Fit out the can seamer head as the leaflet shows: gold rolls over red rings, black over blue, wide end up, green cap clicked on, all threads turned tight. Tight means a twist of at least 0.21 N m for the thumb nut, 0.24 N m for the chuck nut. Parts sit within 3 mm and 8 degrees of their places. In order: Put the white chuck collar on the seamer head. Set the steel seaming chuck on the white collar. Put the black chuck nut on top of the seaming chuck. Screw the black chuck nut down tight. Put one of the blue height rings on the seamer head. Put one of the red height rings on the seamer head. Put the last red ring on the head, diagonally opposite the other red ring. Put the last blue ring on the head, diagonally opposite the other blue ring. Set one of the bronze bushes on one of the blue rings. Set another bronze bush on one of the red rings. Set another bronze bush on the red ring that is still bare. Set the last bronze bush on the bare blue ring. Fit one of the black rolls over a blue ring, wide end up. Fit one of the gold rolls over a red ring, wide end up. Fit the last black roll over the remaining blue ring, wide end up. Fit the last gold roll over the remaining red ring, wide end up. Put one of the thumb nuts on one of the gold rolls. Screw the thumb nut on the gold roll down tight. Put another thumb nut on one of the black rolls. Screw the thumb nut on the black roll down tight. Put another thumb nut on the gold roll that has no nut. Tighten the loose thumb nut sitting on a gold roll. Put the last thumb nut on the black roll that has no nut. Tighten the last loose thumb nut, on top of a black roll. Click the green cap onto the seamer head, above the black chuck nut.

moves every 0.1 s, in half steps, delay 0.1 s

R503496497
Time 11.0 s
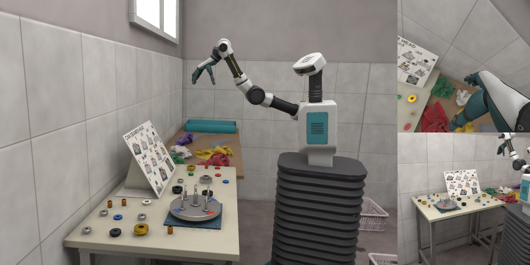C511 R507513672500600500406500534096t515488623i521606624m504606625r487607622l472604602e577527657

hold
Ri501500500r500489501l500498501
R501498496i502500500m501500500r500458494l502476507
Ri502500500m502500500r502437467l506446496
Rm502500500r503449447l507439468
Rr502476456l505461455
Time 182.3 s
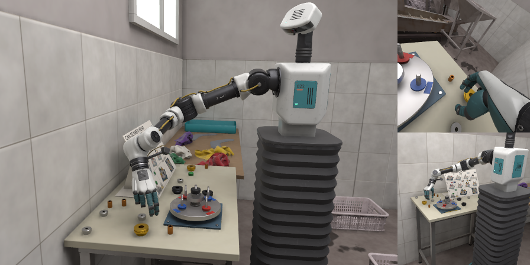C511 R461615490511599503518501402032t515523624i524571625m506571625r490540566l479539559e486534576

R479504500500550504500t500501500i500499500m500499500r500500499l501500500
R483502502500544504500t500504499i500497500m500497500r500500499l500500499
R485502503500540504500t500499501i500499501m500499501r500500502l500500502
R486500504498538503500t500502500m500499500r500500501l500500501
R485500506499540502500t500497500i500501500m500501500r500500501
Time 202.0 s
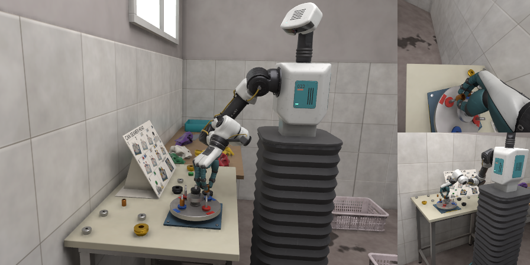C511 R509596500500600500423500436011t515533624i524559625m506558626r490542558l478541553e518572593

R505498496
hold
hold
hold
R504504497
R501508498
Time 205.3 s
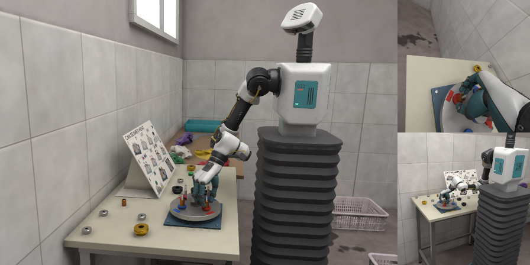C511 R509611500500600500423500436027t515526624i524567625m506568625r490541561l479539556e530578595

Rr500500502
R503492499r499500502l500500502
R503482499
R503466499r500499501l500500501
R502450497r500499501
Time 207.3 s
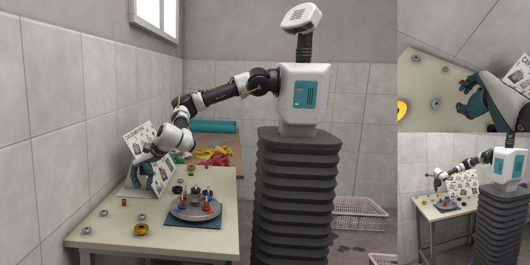C511 R448602513501600500413501549028t515525624i524568625m506568625r490540566l479539560e487536579

R421526563502534501500
R440528558502524501500
R463526541501514503500
R485520523
R497514510
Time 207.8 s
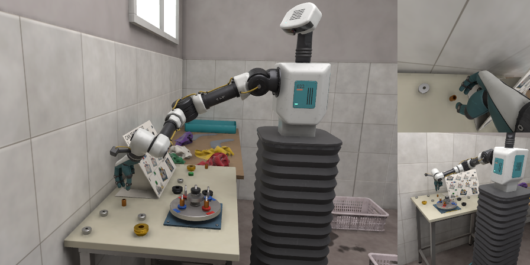C511 R429609527501600500429501571028t515525624i524568625m506568625r490540566l479539560e488540578

R503504504500500500500
R504500500
hold
hold
hold
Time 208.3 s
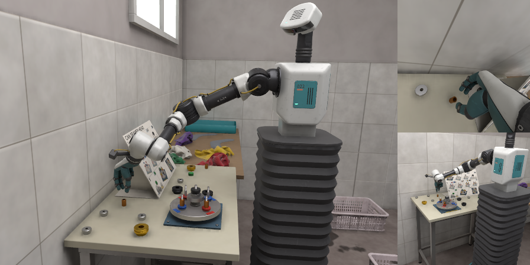C511 R429611528501600500429501571028t515525624i524568625m506568625r490540566l479539560e489542578

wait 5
R501492503
hold
hold
hold
R504506505502500501500
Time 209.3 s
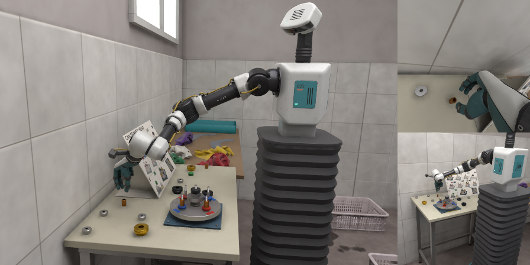C511 R429611528500600500429501571028t515525624i524568625m506568625r490540566l479539560e488541578

R503516506
R503528506
R502534505
R503540504
R503536502
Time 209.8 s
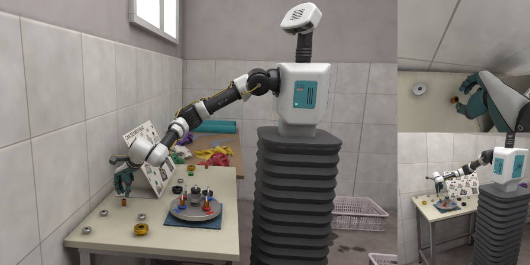C511 R429617529500600500429500571028t515525624i524568625m506568625r490540566l479539560e492548577

R504530500
R503520499t500504500i500495500m500495500
R503512499
R503504499t500504500i500495500m500495500
R503500499t500504500i500495500m500495500
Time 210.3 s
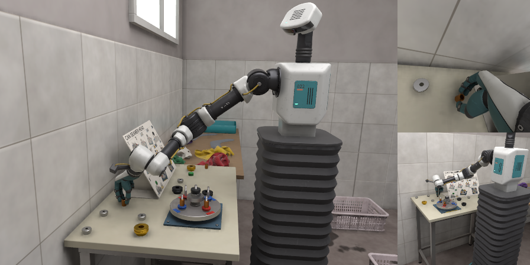C511 R429624529500600500429500571020t515529624i524564625m506564625r490540566l479539560e496555574

Ri500495500m500495500
Rt500503500i500495500m500495500
Rt500499500i500498500m500499500
Rt501504499i499498499m500499499r500500499l500500499
Rt501507498i499497498m500498498r500500497l501500497
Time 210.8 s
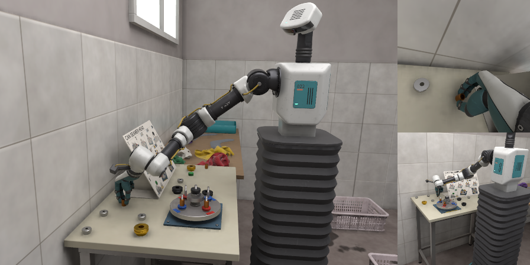C511 R429625529500600500429500571014t515530624i524559626m506559625r490540566l479539560e497556573

hold
Ri500495499r500500497
Rt500505499m500499500r500500497l501500497
R502488501t500503499i499496499
R502478501r500501498l500501498
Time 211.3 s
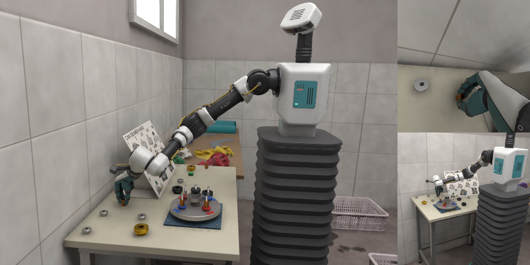C511 R429625529500600500429500571011t515532624i524559626m506558624r490540561l479539556e497556573

R505458496499498502500t501504499
R512438486500492500500
R527428469500480500500
R545434445500464500500t501506499r500501499
R558446425500452500500i500496499l500501499
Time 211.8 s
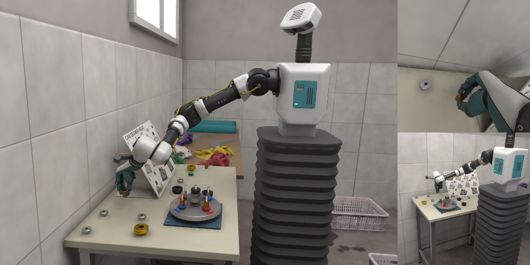C511 R433611523499600500420499561011t515532624i524559625m506557624r490541560l479540554e489542579

R565458413501444498500m500498500r500501498
R567470409501440498500t501506499i499495499l500501498
R569476406500438500500
R569480406500440500500t501507499
R572482405498440499500t501506498
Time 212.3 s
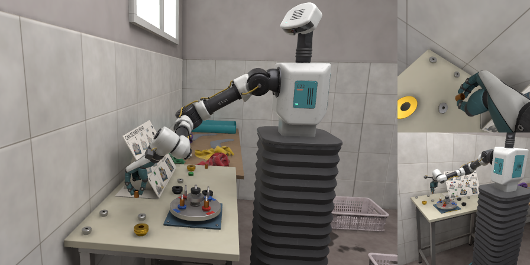C511 R450604500500600501401499513011t515532624i524559626m506557625r490542558l478541552e494551576

R572484405498438499500m500498499
R570486404499438502500t502507498i499494498
R570486404499438502500t502506499
R569486406500438500500
R569486406500438500500t501507498
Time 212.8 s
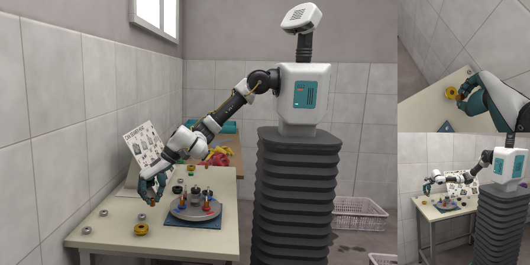C511 R466601478499600500406499465011t515532624i524559626m506557625r490542558l478541552e505565567

R571488407498438499500r499501499
R571486407498438499500
R570484409498438499500
R571486407500438500500
R570486409499440502500
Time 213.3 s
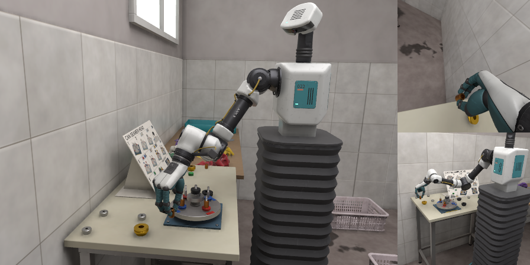C511 R485598452500600500442500418010t515532624i524559626m506557625r490542557l478541552e520573546

R570486409497440501500
R569488410498440499500
R557490424498448499500
R543496444498462499500
R527500469499478502500
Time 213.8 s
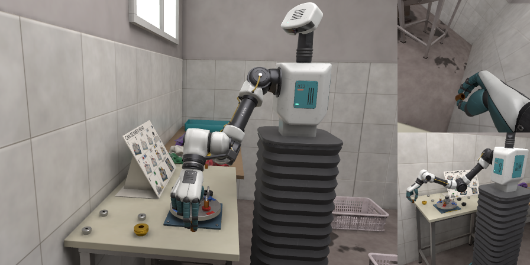C511 R499596432500600500483500401010t515532624i524559626m506557625r490542557l478541552e528571529

R514502487499490502500
R505500498t500505499i499496499m500499500r500500501
Rl500500501
Rr500499502
Rt501505499m500499499l501499501
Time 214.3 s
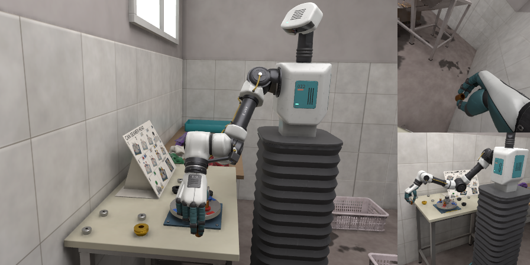C511 R501597429500600500490500401011t515532624i524559626m506557625r490542558l478541553e531569525

hold
hold
hold
hold
R503498504
hold
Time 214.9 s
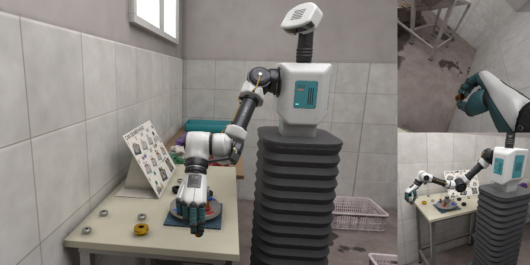C511 R501597429500600500490500401011t515532624i524559626m506557625r490541559l479540553e531569525

R501496503
hold
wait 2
B499502494
B498506484
B496511473
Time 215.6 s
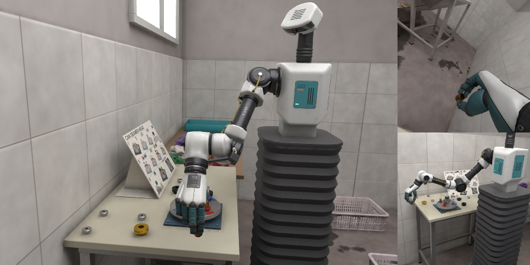C511 R500598430500600500488500401011t515532624i524559626m506557625r490541559l479540553e531569527

B494516462
B493520452
B492523443
B491526435
B491529429
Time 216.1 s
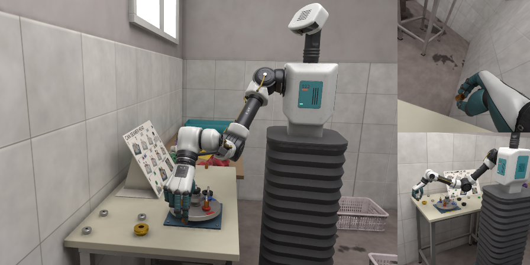C511 R490597450500600500474500403011t515532624i524559626m506557625r490541559l479540553e535569540

B490531425
B490531422
B490532421
B490532422
B490531424
